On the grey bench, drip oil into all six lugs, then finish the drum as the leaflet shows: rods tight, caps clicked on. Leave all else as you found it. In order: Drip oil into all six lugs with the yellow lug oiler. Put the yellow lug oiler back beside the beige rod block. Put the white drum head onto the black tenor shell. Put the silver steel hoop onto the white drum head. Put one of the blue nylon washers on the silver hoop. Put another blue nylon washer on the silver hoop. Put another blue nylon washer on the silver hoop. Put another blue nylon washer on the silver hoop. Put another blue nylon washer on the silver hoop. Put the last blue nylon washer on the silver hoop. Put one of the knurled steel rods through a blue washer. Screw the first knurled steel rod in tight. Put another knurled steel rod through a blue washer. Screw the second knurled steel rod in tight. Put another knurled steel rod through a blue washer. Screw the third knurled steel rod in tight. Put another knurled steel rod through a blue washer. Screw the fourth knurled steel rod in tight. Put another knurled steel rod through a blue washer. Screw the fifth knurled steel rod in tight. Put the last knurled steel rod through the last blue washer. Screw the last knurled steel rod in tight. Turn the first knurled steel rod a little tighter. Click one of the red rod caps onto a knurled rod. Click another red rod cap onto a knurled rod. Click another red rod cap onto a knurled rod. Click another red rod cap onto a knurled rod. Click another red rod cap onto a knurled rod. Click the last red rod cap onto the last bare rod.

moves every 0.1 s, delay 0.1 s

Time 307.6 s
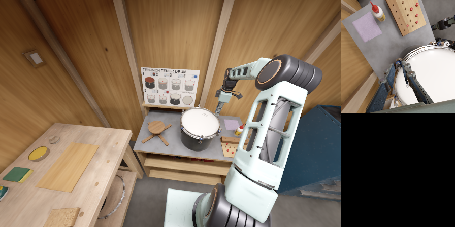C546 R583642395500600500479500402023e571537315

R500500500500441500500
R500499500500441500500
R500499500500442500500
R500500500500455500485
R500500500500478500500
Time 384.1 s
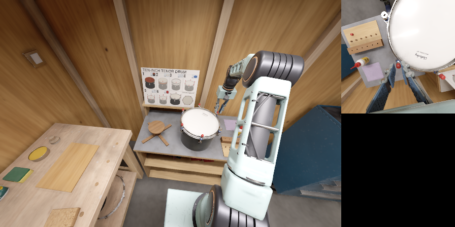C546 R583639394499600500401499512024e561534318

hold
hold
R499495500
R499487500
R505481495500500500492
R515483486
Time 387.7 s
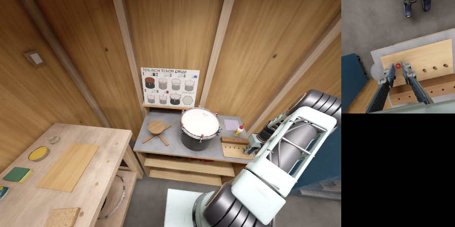C546 R637694344500600500401500512023e599555306

hold
hold
hold
hold
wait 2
R500491500
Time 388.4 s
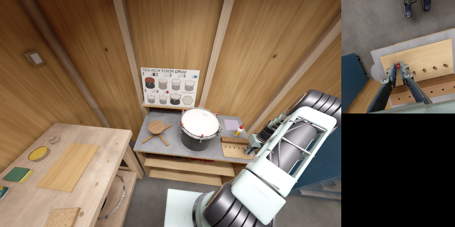C546 R637694344500600500401500512013e599555306

R499480500
R492465502
R482454505
R469452509
R458457511
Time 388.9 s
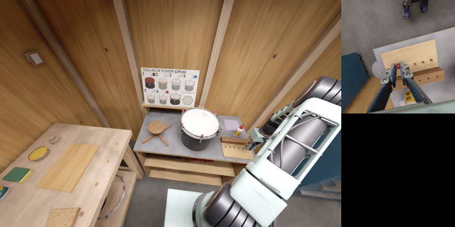C546 R634681345500600501401500512013e594544303

R454460513
R454460513
R453459513
R453460513
R453460513
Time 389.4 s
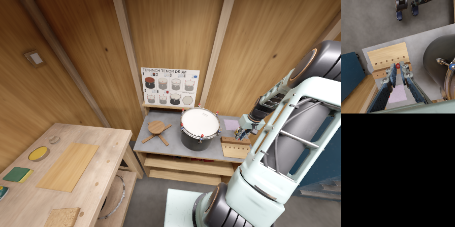C546 R607656352501600501401501511013e574525301

R453460513
R454462512
R457465512
R466475510
R477487507
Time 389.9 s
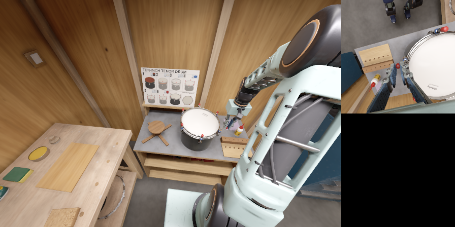C546 R583635358501600500401500511013e557514294

R489496504
hold
R500500500
hold
R501501500
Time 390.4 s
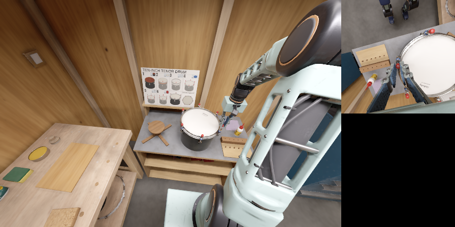C546 R579633359500600500401500511013e555513293

R501507500
R500513500
R500514499
R500512500
R500510500
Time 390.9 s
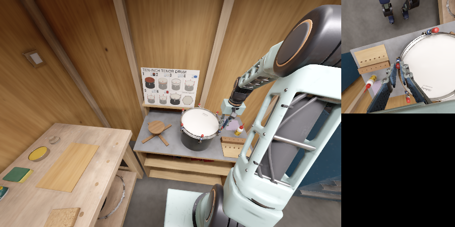C546 R579638359500600500401500511013e555514294

R500509500
R500506500
hold
hold
R501504500
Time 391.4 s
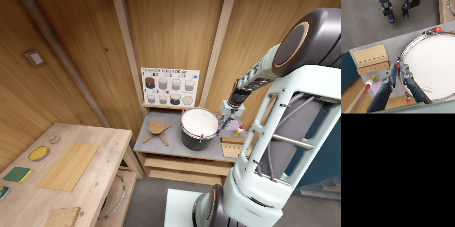C545 R579640360500600500401500511013e556515296

R501502500
R501500500
R501498500
hold
hold
R501498500500500500518
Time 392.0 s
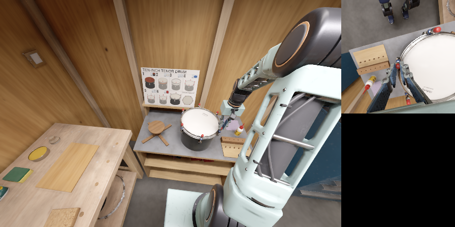C546 R579640359500600500401500511013e556515295

hold
hold
hold
R499500500
hold
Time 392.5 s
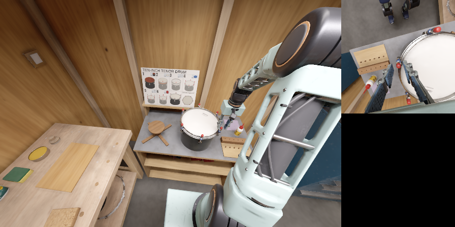C546 R579639359500600500401500511031e556515295

R499496500
R500490500
R500479500
R500467499
R499461494500500500509
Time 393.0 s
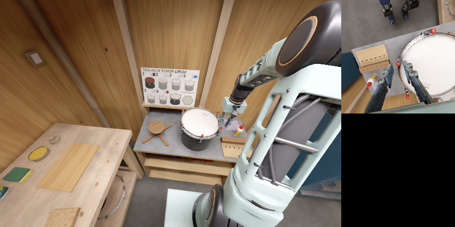C546 R579633359500600500401500511031e555513293

R498460485
R497466474
R497472465
R497480465
R497487475
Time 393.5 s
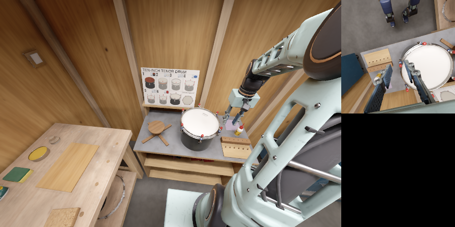C545 R578615347500600501401500511040e548506277

R498494487
hold
R500500499
hold
hold
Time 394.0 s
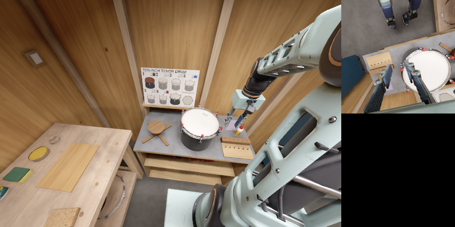C546 R577612342500600500401500511040e545504270

hold
hold
hold
hold
hold
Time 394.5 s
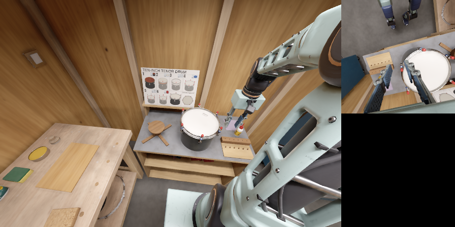C546 R577612342500600500401500511040e545504270

hold
hold
hold
hold
hold
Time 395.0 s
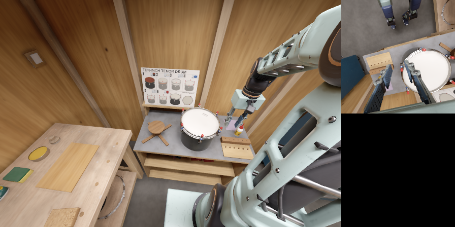C546 R577612342500600500401500511040e545504270

done
